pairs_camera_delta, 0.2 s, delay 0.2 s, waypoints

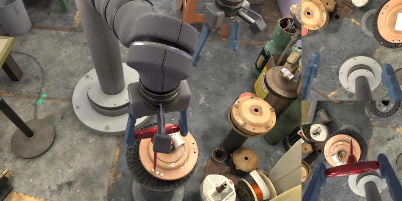R 13 69 523, -1 54 84, -98 15 -11, 103. L 183 -139 702, 0 55 83, -90 37 -24, 124. Camera 1316, 0 -55 -83

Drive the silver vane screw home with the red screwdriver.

R: position x=+0 y=-2 z=+0 rotation rx=-0.1 ry=-30.7 rz=-46.9 grip=-10 | L: position x=+0 y=+0 z=+0
